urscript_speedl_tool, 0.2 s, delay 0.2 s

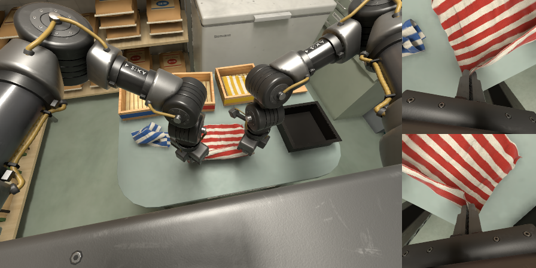R 158 589 272, 0 100 0, 54 0 84, 3. L -34 589 238, 0 100 1, 80 0 -60, 3. Camera 682, 0 87 49, 100 0 0

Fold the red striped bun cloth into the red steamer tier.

speedl(in_tool([-0.008, -0.007, 0.004, 0.00, 0.00, 0.00]), a=5) # right
rq_move(255) # right
speedl(in_tool([-0.008, 0.005, 0.004, 0.00, 0.00, 0.00]), a=5) # left
rq_move(245) # left
